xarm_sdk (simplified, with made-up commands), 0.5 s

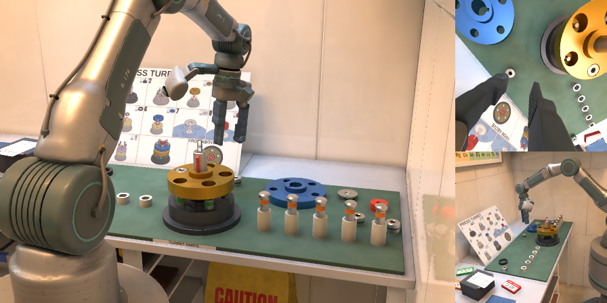R 630 113 147, -13 6 -99, -85 51 14, 42. Base. Camera -405 -563 556, 80 50 -34, 53 -85 -1
arm.set_servo_cartesian([629.7, 112.6, 146.6, 171.8, -0.6, -120.8])
arm.set_gripper_position(398)
base.move(0.0, 0.0, 0.0)

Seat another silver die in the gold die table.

arm.set_servo_cartesian([659.3, 110.9, 71.3, 172.7, 0.2, -130.6])
base.move(0.1, 0.0, 0.0)
